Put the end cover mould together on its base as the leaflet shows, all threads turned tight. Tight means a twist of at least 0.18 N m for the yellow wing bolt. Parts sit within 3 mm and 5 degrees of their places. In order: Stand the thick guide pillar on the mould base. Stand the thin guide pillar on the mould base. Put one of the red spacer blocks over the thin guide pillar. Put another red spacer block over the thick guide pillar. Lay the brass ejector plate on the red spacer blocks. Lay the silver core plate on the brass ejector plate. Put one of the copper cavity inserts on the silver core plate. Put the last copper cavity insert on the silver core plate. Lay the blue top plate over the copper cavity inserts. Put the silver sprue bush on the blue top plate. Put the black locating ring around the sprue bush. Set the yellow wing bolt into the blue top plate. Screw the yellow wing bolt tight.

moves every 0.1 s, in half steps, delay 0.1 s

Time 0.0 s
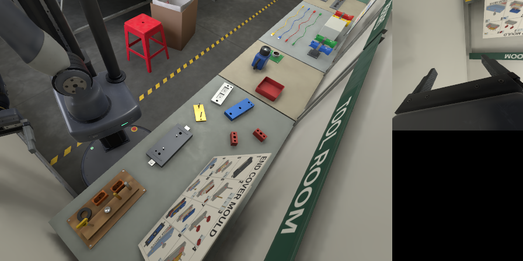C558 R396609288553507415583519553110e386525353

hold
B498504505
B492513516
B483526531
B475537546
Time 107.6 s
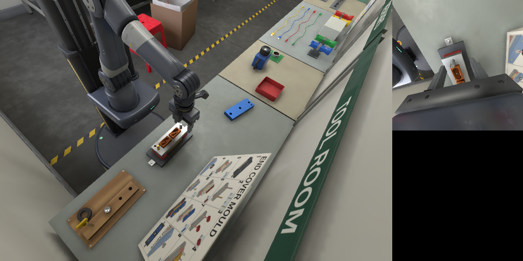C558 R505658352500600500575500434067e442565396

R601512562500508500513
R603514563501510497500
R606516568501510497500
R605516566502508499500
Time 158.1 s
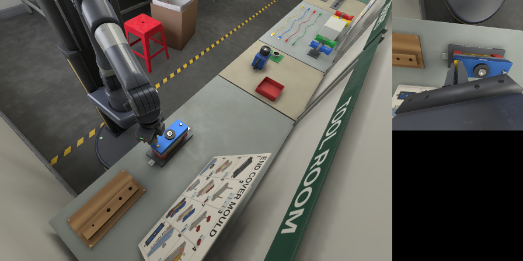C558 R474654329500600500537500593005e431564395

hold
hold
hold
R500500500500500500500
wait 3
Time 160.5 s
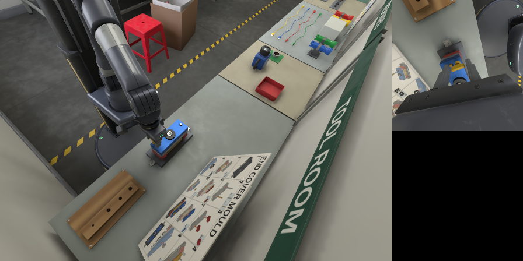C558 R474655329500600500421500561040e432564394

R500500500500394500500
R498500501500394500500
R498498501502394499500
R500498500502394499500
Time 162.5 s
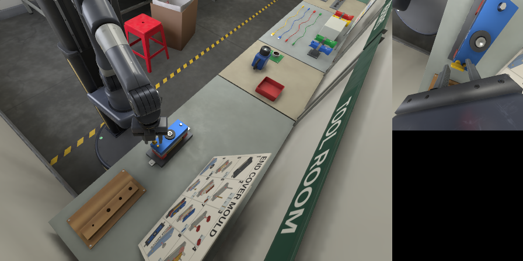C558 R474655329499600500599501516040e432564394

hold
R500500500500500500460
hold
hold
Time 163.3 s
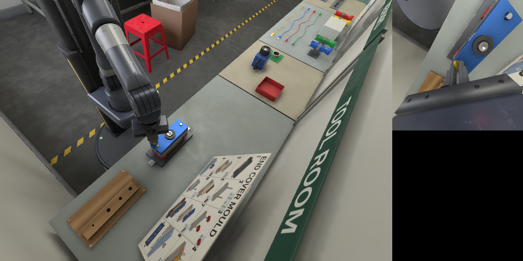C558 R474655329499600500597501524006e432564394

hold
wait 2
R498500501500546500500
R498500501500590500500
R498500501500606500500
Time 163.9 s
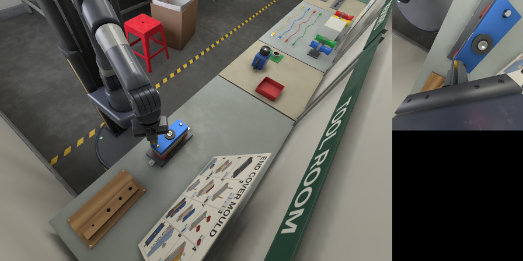C558 R474655329499600500599501511005e432564394

R498500501500606500500
R498500501500604500500
R498500501500606500500
R498500501498606501500
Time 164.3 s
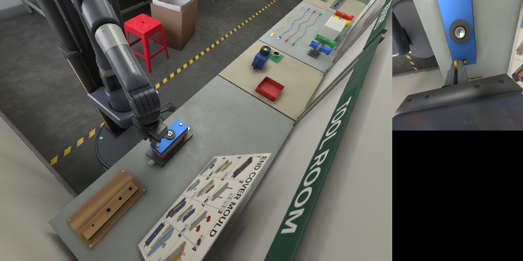C558 R474655329500600501571501429005e432564394

R500500500498606501500
R500500500500608500500
R499500498500608500500
R499500498498606501500
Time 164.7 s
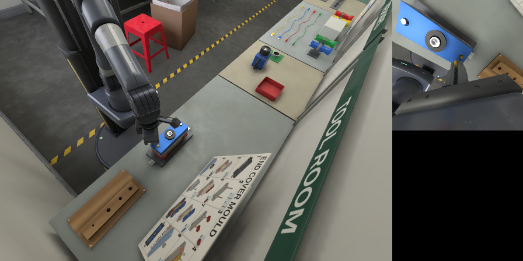C558 R474655329500600501508501400005e432564394

R499500498498608501500
R499500498500606500500
R499500498500608500500
R499500498500606500500
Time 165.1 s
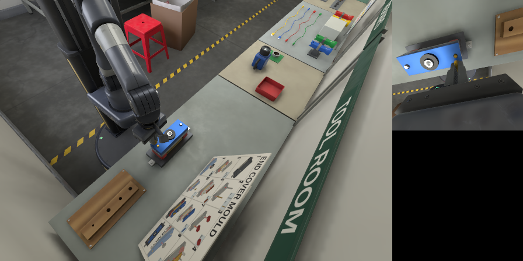C558 R474655329500600501427501431005e432564394

R499500498499608503500
R499500498499608503500
R499500498500606500500
R499500498500606500500
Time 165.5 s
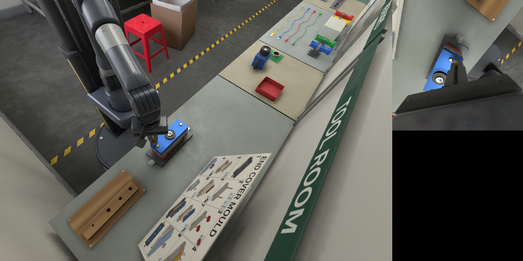C558 R474655329500600501400500495005e432564394

R497500499498608501500
R497500499498604501500
R497500499500608500500
R497500499501608502500
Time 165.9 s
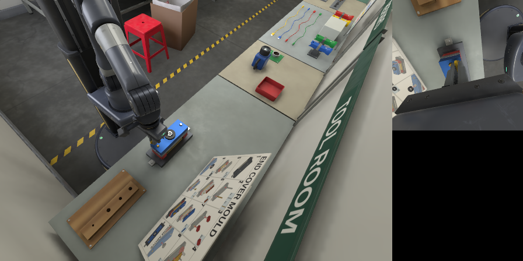C558 R474655329500600500426500567005e432564394

R497500499499606503500
R497500499498606501500
R497500499500604500500
R497500499501604502500
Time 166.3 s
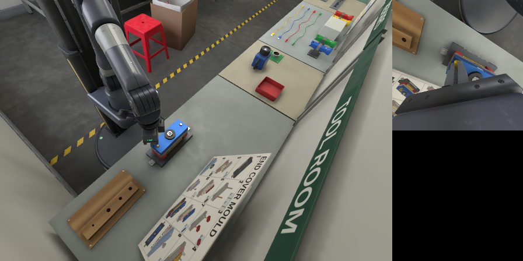C558 R474655329500600500498500600005e432564394

R497500499501598502500
R497500499501562502500
R497500499500522500500
hold
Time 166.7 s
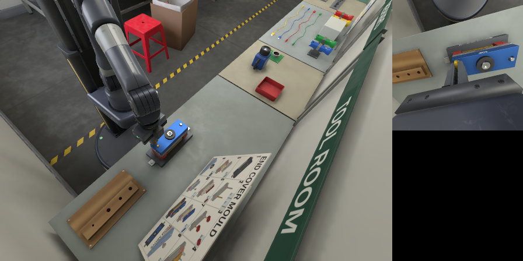C558 R474655329500600500559499580005e432564394

hold
R497500499500500500535
hold
hold
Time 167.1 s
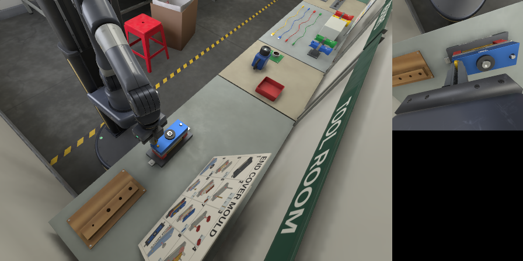C558 R474655329500600500561500579012e432564394

hold
hold
hold
R500498500500492500500
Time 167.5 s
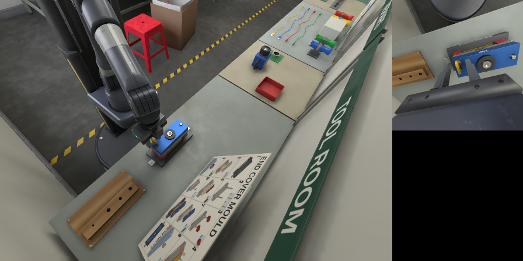C558 R474655329500600500561500579040e432564394

R500498500500454500500
R498500501500416500500
R498500501500398500500
R500498500500394500500
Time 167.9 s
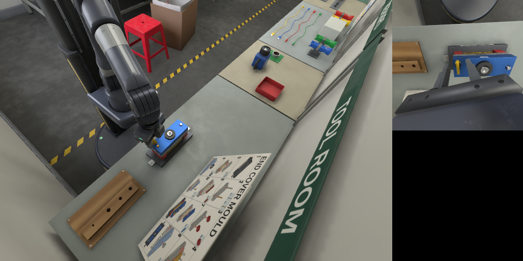C558 R474655329500600500533500595040e432564394

R500498500500394500500
R500500500500392500500
R498500501502394499500
R498500501502394499500
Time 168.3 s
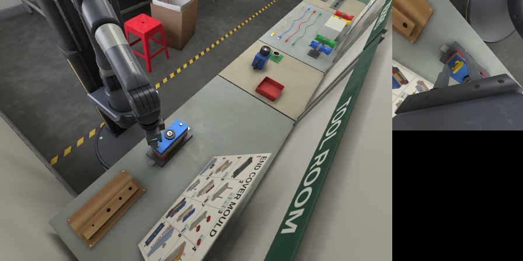C558 R474655329500600500455500589040e432564394

R500500500500394500500
R500500500500394500500
R500500500500392500500
R498498501500392500500
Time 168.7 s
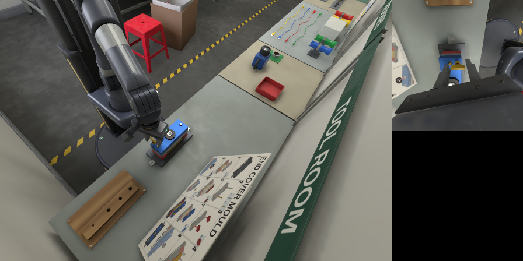C558 R474655329500600500405500530040e432564394

R498498501500396500500
R500500500502394499500
R500500500502392499500
R497500499500394500500
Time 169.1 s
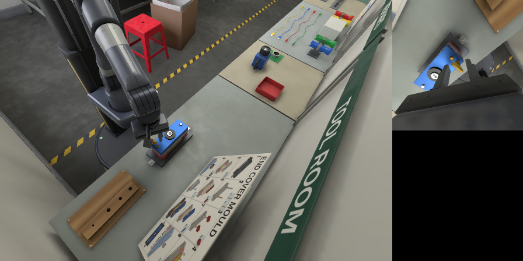C558 R474655329500600501412500452040e432564394

R497498499500392500500
R500498500500396500500
R500500500500394500500
R498500501500392500500
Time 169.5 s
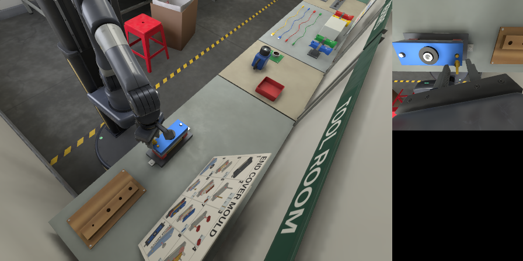C558 R474655329500600501473500404040e432564394

R498500501500394500500
R500500500500394500500
R500500500502394499500
R500498500502392499500
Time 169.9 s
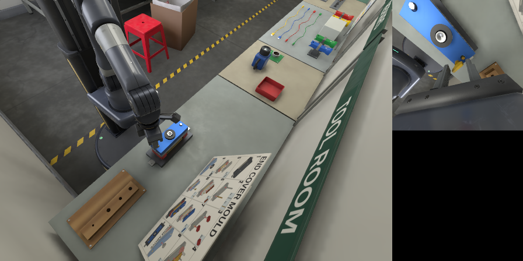C558 R474655329500600500550500413040e432564394

R498498501500394500500
R498500501500394500500
R500500500500392500500
R500500500500404500500
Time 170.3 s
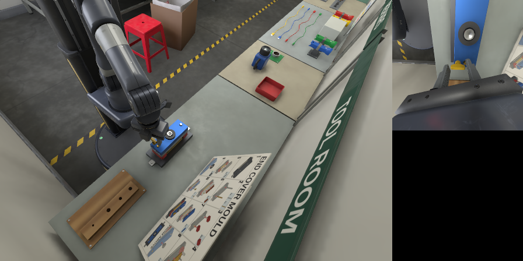C558 R474655329499600501597501477040e432564394

R500498500499440498500
R498498501500478500500
R497500499500496500500
R500500500500500500460
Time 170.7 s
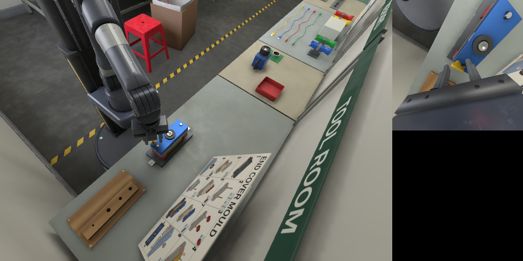C558 R474655329499600500597501524040e432564394

R500500500
hold
hold
hold
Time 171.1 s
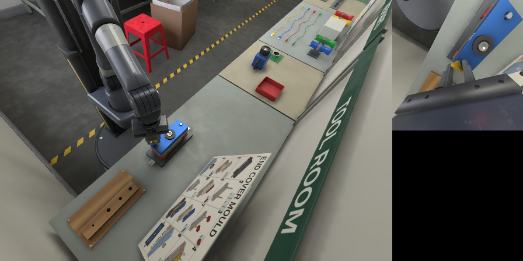C558 R474655329499600500597500523020e432564394

hold
hold
hold
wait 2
R498498501500544500500
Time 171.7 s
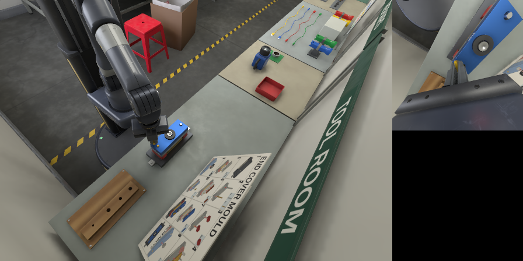C558 R474655329499600500597501523005e432564394

R498498501500588500500
R498498501500606500500
R497498499500606500500
R497498499500606500500
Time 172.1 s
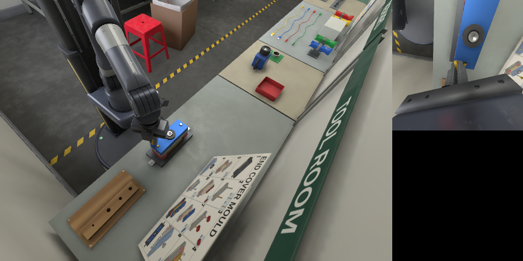C558 R474655329500600501596501471005e432564394

R497498499500608500500
R498500501498608501500
R498500501498608501500
R498498501500606500500
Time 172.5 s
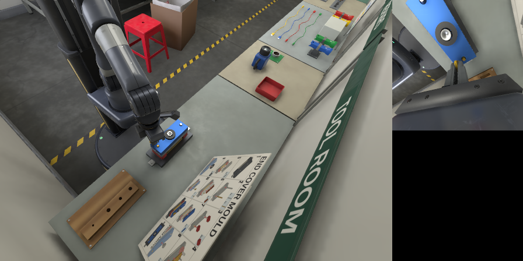C558 R474655329500600501546501411005e432564394

R497498499500606500500
R499498498500604500500
R499498498500606500500
R499498498498606501500
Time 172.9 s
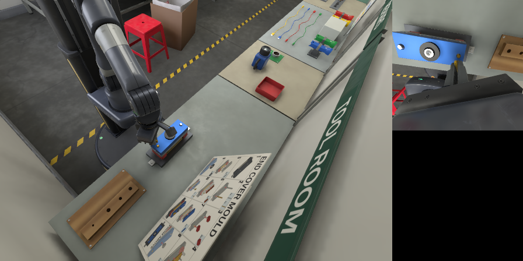C558 R474655329500600501469501405005e432564394

R499498498499606503500
R499498498500606500500
R499498498500608500500
R497500499498606501500
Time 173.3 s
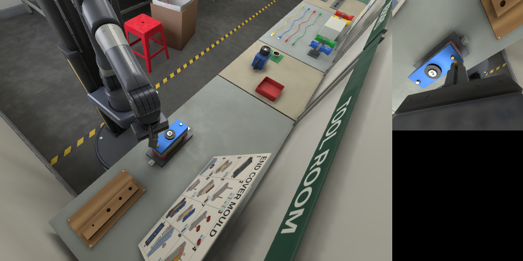C558 R474655329500600501410500456005e432564394

R497500499498606501500
R497500499500604500500
R497498499500606500500
R497498499499606503500
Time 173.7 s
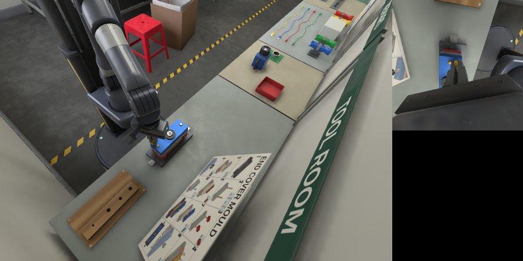C558 R474655329500600501406500534005e432564394

R497500499499606503500
R497500499500604500500
R497500499498606501500
R497500499501608502500
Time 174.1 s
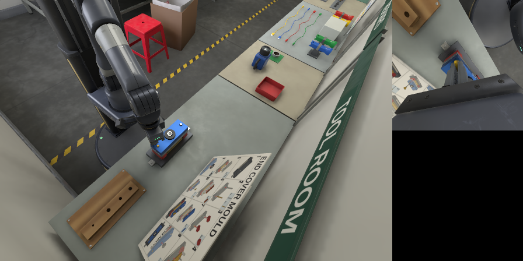C558 R474655329500600501458500591005e432564394

R497498499501608502500
R497498499501608502500
R497500499498598501500
R497498499498560501500
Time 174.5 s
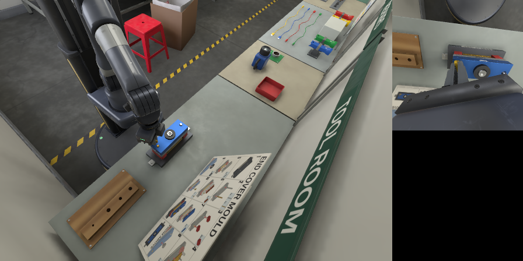C558 R474655329500600501545499589005e432564394

R497498499501522502500
hold
hold
R497498499500500500535
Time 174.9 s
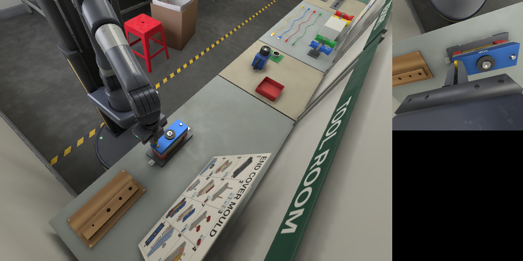C558 R474655329500600500561500580005e432564394

hold
hold
hold
hold
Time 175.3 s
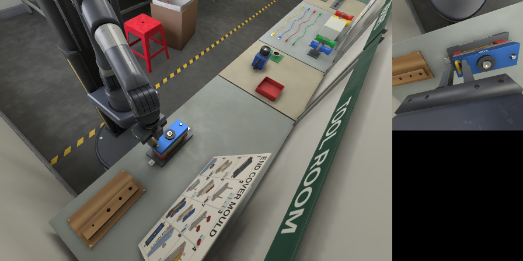C558 R474655329500600500561500579027e432564394

hold
R500500500500492500500
R500500500500454500500
R500500500500416500500
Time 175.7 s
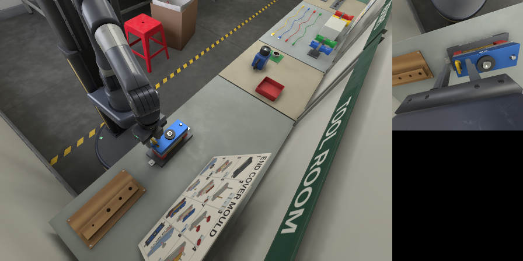C558 R474655329500600501559500581040e432564394

R498500501500398500500
R498500501500394500500
R500498500502394499500
R500498500502394499500
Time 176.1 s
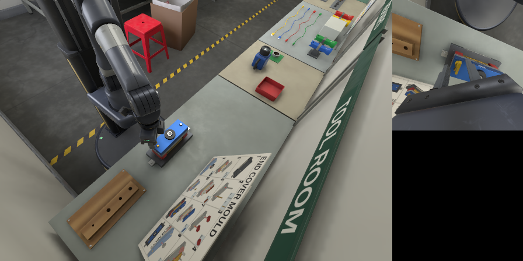C558 R474655329500600500492500600040e432564394

R498500501500394500500
R498500501500394500500
R500500500500394500500
R500500500502394499500
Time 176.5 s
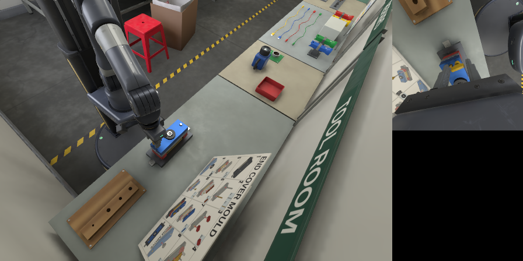C558 R474655329500600500424499564040e432564394

R498500501502394499500
R498498501500392500500
R500498500500392500500
R500500500500394500500
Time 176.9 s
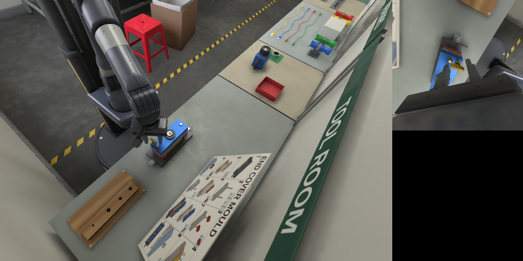C558 R474655329500600500401500489040e432564394

R499500498502394499500
R498498501502394499500
R498500501500394500500
R500500500500394500500
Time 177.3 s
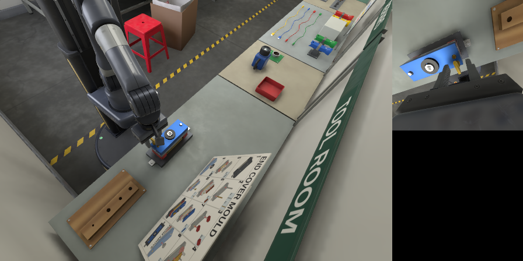C558 R474655329500600501438501422040e432564394

R500500500500396500500
R500500500500394500500
R498498501500394500500
R498498501502394499500
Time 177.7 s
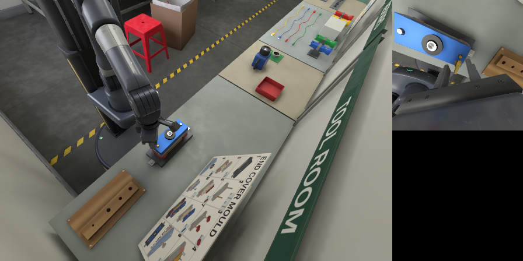C558 R474655329499600500514500401040e432564394

R498500501502396499500
R499500498500392500500
R500500500500394500500
R500500500500394500500
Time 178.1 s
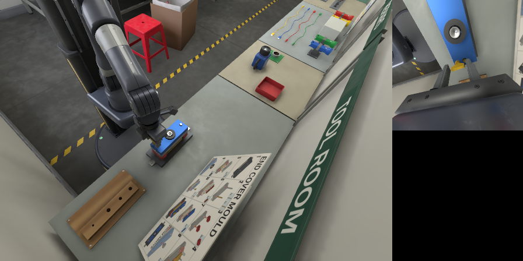C558 R474655329499600501581501441040e432564394

R500500500502392499500
R498498501502400499500
R498498501499438498500
R498498501499478498500
